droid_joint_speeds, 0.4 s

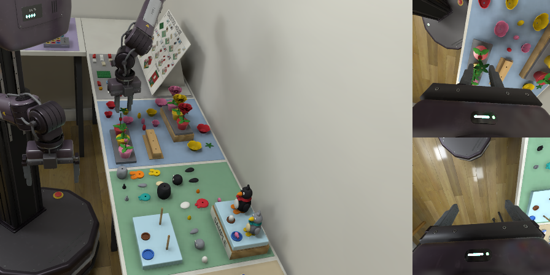R joints -10 2 -2 117 5 -107 43, 389 -224 174, 0 0 -100, 71 71 0, 110. L joints 61 64 -101 127 -67 -31 117, 271 220 141, 0 0 -100, 51 86 0, 35. Torso joints 877. Base. Camera 1048 -773 975, -32 74 -59, 85 49 16

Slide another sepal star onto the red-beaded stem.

[0.00, 0.00, 0.00, 0.00, 0.00, 0.00, 0.00, 0.00, 0.00, -0.08, 0.02, -0.02, -0.04, 0.00, 0.05, 0.70, 0.000, 0.000, 0.000, 0.000]
